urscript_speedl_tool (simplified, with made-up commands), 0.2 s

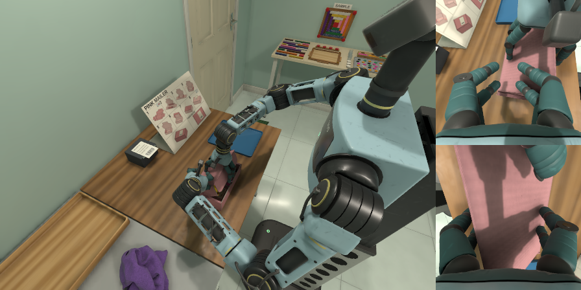R 10 771 564, -10 99 -10, -89 -4 45, 100, tips 19 -58 131, 19 58 131, -19 58 131, -19 -58 131. L -66 717 504, 12 66 74, 95 15 -29, 28, tips 18 22 131, 19 -22 131, -19 -22 131, -19 21 131. Base. Camera 1636, 0 72 69, 100 0 0

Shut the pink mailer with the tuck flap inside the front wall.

right: speedl(in_tool([0.000, 0.000, 0.000, 0.00, 0.00, 0.00]), a=5)
right: rq_move(31)
right: set_thumb([0.000, 0.000, 0.000])
right: set_index([0.000, 0.000, 0.000])
right: set_middle([0.000, -0.006, 0.003])
right: set_ring([0.000, 0.000, 0.000])
left: speedl(in_tool([-0.022, 0.027, 0.015, 0.00, 0.00, 0.00]), a=5)
left: rq_move(190)
left: set_thumb([0.000, 0.000, 0.000])
left: set_index([0.000, 0.000, 0.000])
left: set_middle([0.000, 0.000, 0.000])
left: set_ring([0.000, 0.000, 0.000])
set_base([0.000, 0.000, 0.00])
